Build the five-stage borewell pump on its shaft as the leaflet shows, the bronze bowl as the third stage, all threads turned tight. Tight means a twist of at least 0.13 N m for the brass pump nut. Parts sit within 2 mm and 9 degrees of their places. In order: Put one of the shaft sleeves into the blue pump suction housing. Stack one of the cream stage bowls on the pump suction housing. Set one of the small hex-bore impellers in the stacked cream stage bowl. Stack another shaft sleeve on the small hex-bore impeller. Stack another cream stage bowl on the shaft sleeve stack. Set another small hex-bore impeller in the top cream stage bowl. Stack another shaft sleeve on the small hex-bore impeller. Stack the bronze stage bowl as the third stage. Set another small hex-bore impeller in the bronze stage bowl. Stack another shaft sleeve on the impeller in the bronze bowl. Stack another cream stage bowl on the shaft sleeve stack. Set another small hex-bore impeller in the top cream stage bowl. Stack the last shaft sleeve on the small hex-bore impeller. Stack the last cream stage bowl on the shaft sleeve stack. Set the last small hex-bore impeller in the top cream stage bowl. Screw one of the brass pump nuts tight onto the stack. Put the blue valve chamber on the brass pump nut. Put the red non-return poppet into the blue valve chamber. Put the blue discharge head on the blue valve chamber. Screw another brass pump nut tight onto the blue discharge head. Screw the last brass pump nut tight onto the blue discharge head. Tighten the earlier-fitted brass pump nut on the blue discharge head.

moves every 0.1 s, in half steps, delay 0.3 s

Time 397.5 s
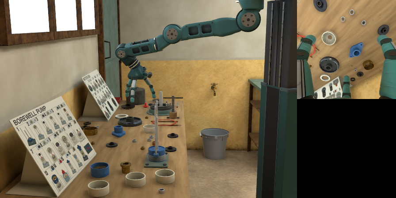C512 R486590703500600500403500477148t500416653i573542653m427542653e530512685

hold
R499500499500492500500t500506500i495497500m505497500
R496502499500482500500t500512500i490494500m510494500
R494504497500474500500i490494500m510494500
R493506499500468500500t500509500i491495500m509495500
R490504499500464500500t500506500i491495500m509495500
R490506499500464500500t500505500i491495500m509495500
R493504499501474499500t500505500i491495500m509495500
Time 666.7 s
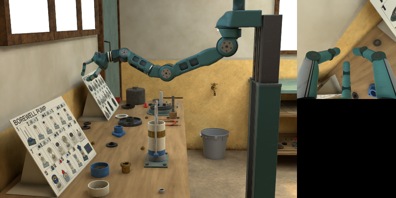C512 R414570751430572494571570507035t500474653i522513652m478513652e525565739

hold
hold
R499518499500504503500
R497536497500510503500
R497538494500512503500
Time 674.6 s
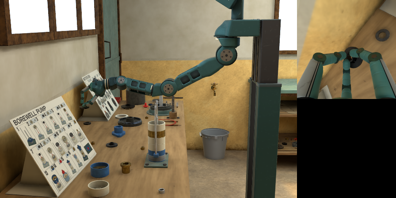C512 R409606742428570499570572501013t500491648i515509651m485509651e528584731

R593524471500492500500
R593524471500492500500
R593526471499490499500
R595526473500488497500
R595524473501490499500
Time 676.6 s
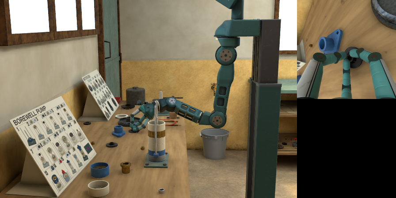C512 R478635721431569480567572518013t500491648i515509651m485509651e592625720

Rt500497501i492495496m508495496
Rt500490503i500500499m501500499
Rt500485504i506504501m494503501
Rt500486503i508504501m493504501
Ri508505502m492505502
Ri508505502m492505502
R500504500501500499500m492504502
R501504501i507504502m493504502
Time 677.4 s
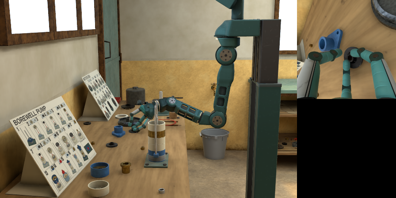C512 R478635721431569480567572518026t500477652i518510651m482510651e592625720

R510496501i507504502m493504502
R521484504i506503503
R531470508m495503502
R537460511i498499500m501499500
R528470508i496497499m504498500
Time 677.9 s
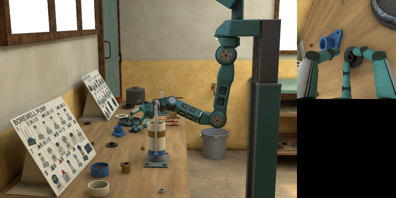C512 R479634722431570481567572519037t500474652i524514652m477513652e592625720

Rm504497499
Ri497498499
hold
hold
hold
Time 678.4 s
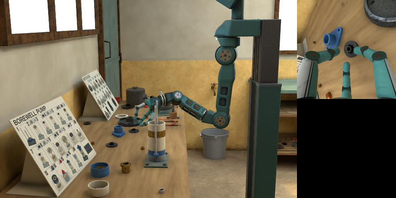C512 R486628724431570481567572519038t500474652i524514653m476514653e596625720

Rt500499501i501501500m499500500
Rt500487504i511506503m489506503
Rt500469506i529517505m472516505
Rt500450501i543525501m458525501
Rt500454497i540523497m460523497
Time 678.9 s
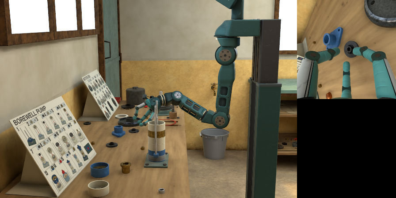C512 R486628724431570481567572519037t500473653i523513653m477514653e596625720

Rt500471495i526515495
Rt500488496
hold
Rm498501499
hold
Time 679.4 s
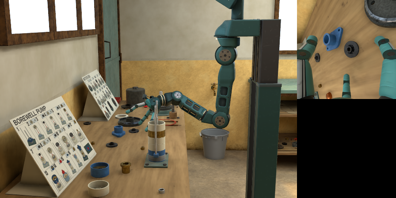C512 R486628724431570481567572519147t500417654i570541654m430541654e596625720

hold
R500492500e501490499
R500476500e501476499
R500462500e500464500
R500452500e497460500
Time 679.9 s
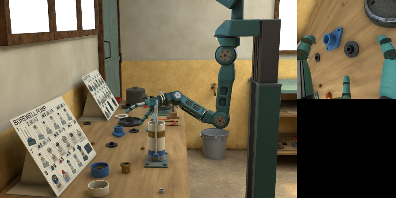C512 R486627724431570481567572519148t500415652i572542653m427542652e596625720

R500450500e497458500
R500456500e500458500
R500460500e500458500
R500460500e501458499
R500464500e504458499
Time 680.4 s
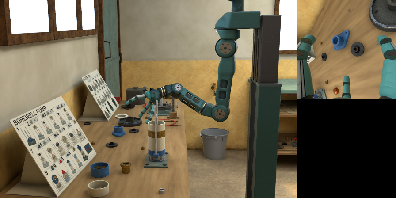C512 R486616724431570481567572519148t500415652i572542653m427542652e595616720

R500476500e507464499
hold
hold
R500500500
hold
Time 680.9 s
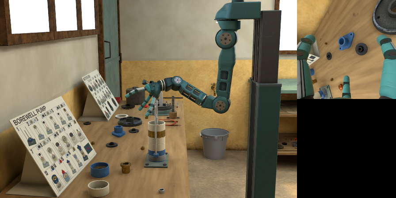C512 R486607724431570481567572519148t500415652i572542653m427542652e596605720

hold
R496506499503496491500t500506500i497498499m504498500
R491514497507494482500t500511500i492495499m509495500
R489518497511494474500t500513500i490494500m510494500
R486520497513494470500t500510500i490494500m510494500
R486522497511492469500t500507500i490494500m510494500
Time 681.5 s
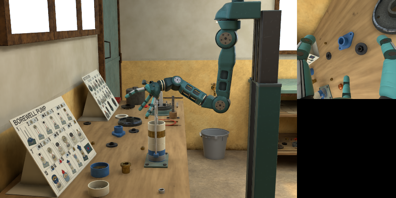C512 R486608723433572481569570520148t500416652i572541653m428542653e595604720

R487522496511492469500t500505500i490494500m510494500
R489522497513492467500t500505500i490494500m510494500
R487522496511492469500t500506500i490494500m510494500
R486522497513492470500t500507500i490494500m510494500
R487522496513492470500t500508500i490494500m510494500
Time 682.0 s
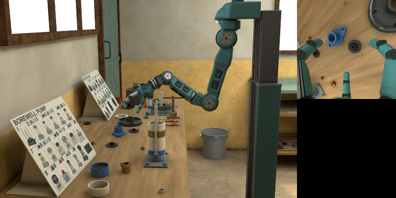C512 R483614723456589485583546532115t500432653i556532653m444533653e580602723

R487522496513492470500t500509500i490494498m510494498
R487520496513492470500t500509500i490494494m510494494
R489516497511494474500t500509500i490494490m510494490
R491514497508496480500t500509500i489494486m511494486
R496508499503498489500t500512494i490494489m510494489
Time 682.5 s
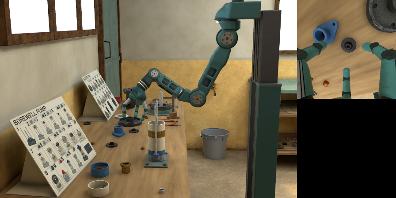C512 R480621722485599494589516542086t500443653i542524652m458524652e563596724

Rt500512490i491495493m509495493
Rt500512487i497498498m503498498
Rt500512489i496498500m504498500
R500504500t500510493m503498500
R500526500t500507497
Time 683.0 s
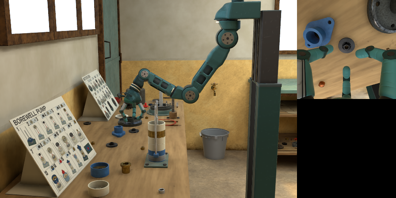C512 R479624722500600500589500546050t500460648i526515637m474515637e555591723

R500552500500502500500t500503500i499499499m501499499
R500562500500504500500t500495503i496498498m504498498
R500560500t500493502i499500500m500500499
R500546500501502501500t500501498m500500501
R501534499t500506498
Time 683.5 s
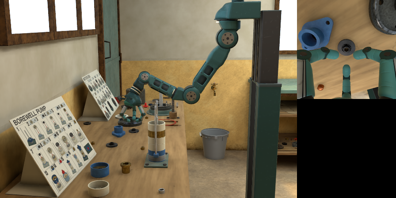C512 R479630722500600500589500545035t500473637i522513637m478512637e557593723

R501518499t500507498
Rt500504499
R500504500m499500500
Rt500502500
Rt500500501
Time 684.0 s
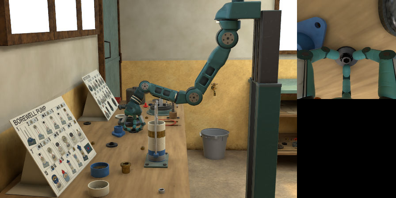C512 R479640722500600500590500543033t500474637i521512636m479512636e560594722

Rt500501500i499499500m501499500
Rt500504500i496498500m504498500
hold
Ri496498501m504498501
Rt500503501i496498501m503498501
Rt500503501i496498501m504498501
Rt500503500i496498500m504498500
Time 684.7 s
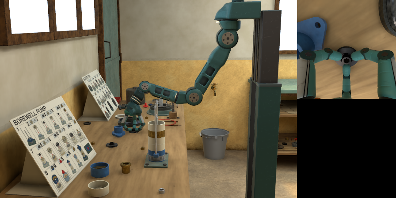C512 R479641722500600500590500543024t500480636i518510636m482510636e560594722

Rt500501500i501500500m499500500
Rt500501499i497498498m503498498
Rt500503497i494496496m506497496
Rt500505496i491495494m509495494
Rm508495495
hold
Rt500504498i493496496
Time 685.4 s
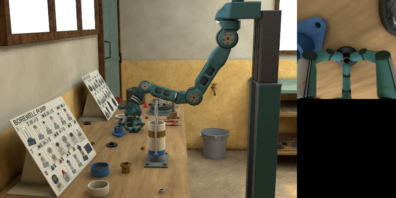C512 R479641722500600500590500543017t500483636i514508636m485509636e560594722

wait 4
R500498500
R501472501
R500440506500502500500
R502420521500508500500
R507416541500512500500
R512428565500518500500
R515442582499522499500
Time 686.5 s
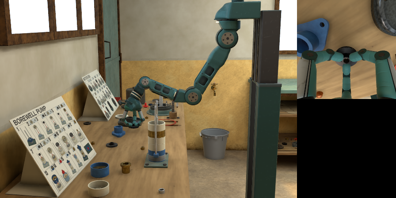C512 R479632723500600500591500542017t500483635i514508635m486508635e559594723

R518450588500524497500
R519450589501524499500
R519452589500524500500
R519452589500524500500
R522452589501526499500
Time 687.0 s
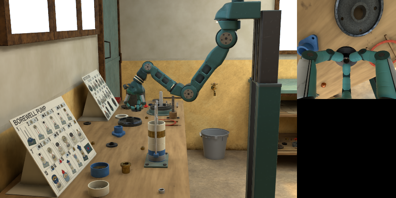C512 R483615743500600500597500524017t500483635i514508635m486508635e555591730

R523452588501524499500
R523454588500524500500
R526454588500524500500
R526452588501524499500
R526452588501522499500
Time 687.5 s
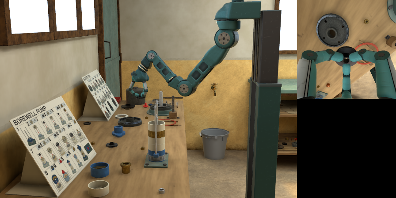C512 R489601767500600500600500501017t500483635i514508635m486508635e552586742

R527454586501522499500
R529454585500524500500
R530452586500524500500
R532452587501522499500
R533454586501520499500
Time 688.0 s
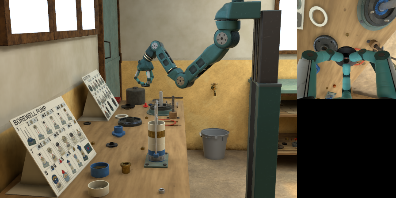C512 R495590789500600500598500481017t500483635i514508635m486508635e551577756

R533454583500520500500
R534454585501520501500
R536452583501520501500
R537452582501520499500
R537454582501520499500
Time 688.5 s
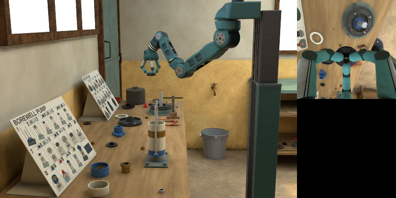C512 R505576815500600499591500459017t500483635i514508635m486508635e552565771

R533460569501516501500
R527468555501512501500
R516482532
R504494510
hold
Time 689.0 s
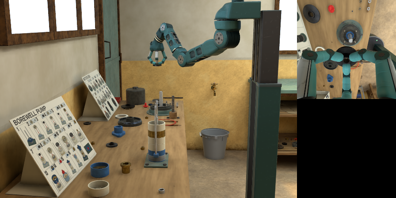C512 R515564836500600499583500444017t500483635i514508635m486508635e556551784

hold
R499500499500502500500
hold
B497500500
B486500500
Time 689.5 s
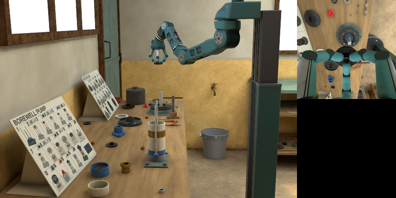C512 R516562839500600500582500442017t500483635i514508635m486508635e557548786

B475500500
B474500501
B484500501
R500500500 B495500502
B500500507
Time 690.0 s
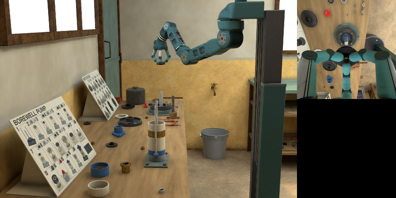C512 R522563838500600500581500442017t500483635i514508635m486508635e563548786

B501500515
B501500522
R508494497 B500500528
B499500535
B500500541
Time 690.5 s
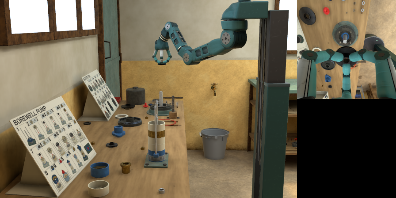C512 R520563835500600500583500445017t500483635i514508635m486508635e565548784

R493502499 B500500547
B500500552
B500500558
B500500562
B500500567
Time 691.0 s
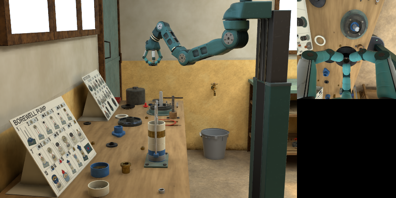C512 R504562817500600500591500458017t500483635i514508635m486508635e556548774

R499500499500498500500 B500500570
B500500574
B500500577
B500500580
B500500581
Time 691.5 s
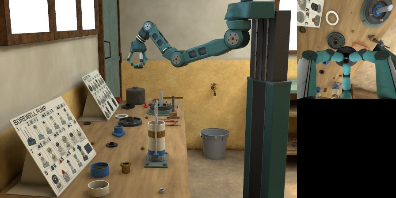C512 R483562782500600500598500483017t500483635i514508635m486508635e544548755

R501500499 B500500583
B500500584
B500500583
B500500583
B500500583
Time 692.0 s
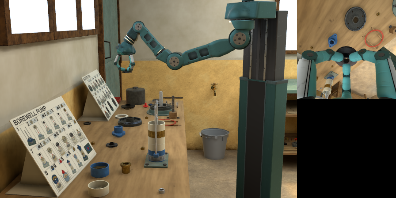C512 R470562734500600500599500514017t500483635i514508635m486508635e536548727

B500500581
B500500579
B500500576
B500500573
B500500569
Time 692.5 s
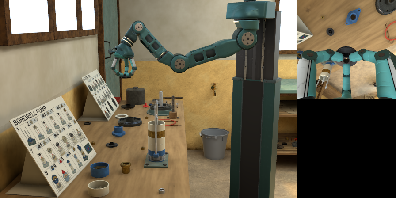C512 R473562683500600500590500544017t500483635i514508635m486508635e538548697

B500500565
Ri493495495m507495495 B500500560
B500500555
R500500503 B500500549
B500500544
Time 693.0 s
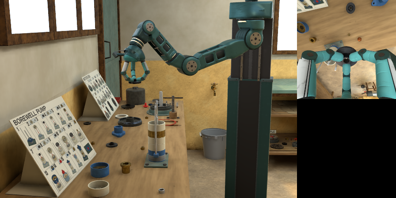C512 R487562643500600500575500566017t500483635i514508635m486508635e546548673

B500500538
B500500532
R499498501 B500500525
B500500518
R497500503500502500500 B500500511
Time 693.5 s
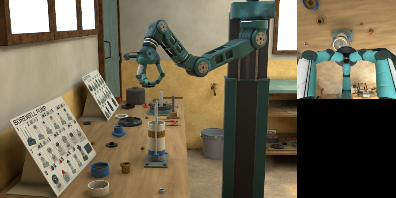C512 R501562620500600500563500578017t500483635i514508635m486508635e556548658

B500500505
hold
hold
R508532494
R514566489500498500500
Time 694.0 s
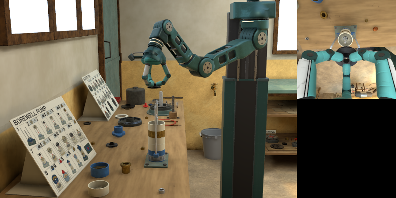C512 R506562614500600500560500580017t500483635i514508635m486508635e559548654

R511586491
R504592496
R500582500
R501564501
R501534501
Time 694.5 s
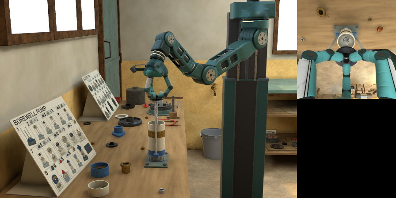C512 R508577612500600500559500581017t500483635i514508635m486508635e563556655

R500510500
hold
R501500499
hold
R501502499
R501504499
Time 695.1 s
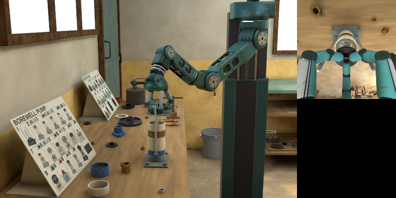C512 R508588612500600500559500581017t500483635i514508635m486508635e566564657

R501506499
R500508500
R500510500
R500510500
R500510500
R500510500
